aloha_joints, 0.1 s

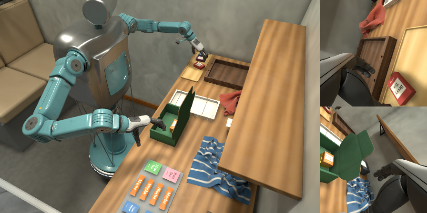R joints 33 71 -12 108 97 -55 -38, 506 -336 235, 39 12 -91, 54 77 33, 96, tips 15 -12 123, 21 106 124, 4 106 125. L joints -6 63 19 107 55 -61 -19, 451 529 99, 13 36 -93, -94 34 0, 81, tips 15 1 124, 21 -95 125, 4 -95 125. Torso joints 334. Base. Camera 775 -828 965, -29 64 -71, 91 42 0
[-0.113, 1.093, 0.334, 1.859, 0.966, -1.057, -0.340, 0.85, 0.015, 0.001, 0.124, 0.021, -0.095, 0.125, 0.004, -0.095, 0.125, 0.571, 1.232, -0.203, 1.885, 1.697, -0.965, -0.664, 1.00, 0.015, -0.012, 0.123, 0.021, 0.106, 0.124, 0.004, 0.106, 0.125, 0.334, 0.000, 0.000, 0.000]

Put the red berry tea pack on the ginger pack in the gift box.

[-0.104, 1.089, 0.316, 1.851, 0.957, -1.046, -0.341, 0.85, 0.014, 0.001, 0.124, 0.021, -0.095, 0.125, 0.004, -0.095, 0.125, 0.571, 1.232, -0.204, 1.885, 1.696, -0.965, -0.664, 1.00, 0.015, -0.012, 0.123, 0.021, 0.106, 0.124, 0.004, 0.106, 0.125, 0.334, 0.000, 0.000, 0.000]
